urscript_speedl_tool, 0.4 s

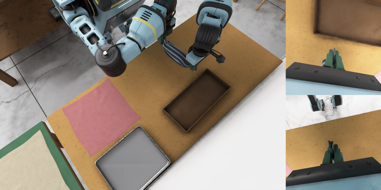R 66 695 592, 0 100 -1, 75 1 66, 8. L 205 697 436, 0 100 1, -76 0 -65, 7. Base. Camera 796, -4 92 39, 100 4 0

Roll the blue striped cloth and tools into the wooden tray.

speedl(in_tool([-0.077, -0.109, -0.006, 0.00, 0.02, -0.67]), a=5) # right
rq_move(244) # right
speedl(in_tool([0.056, -0.036, -0.009, 0.00, 0.00, -0.68]), a=5) # left
rq_move(246) # left
set_base([0.000, 0.000, 0.000])
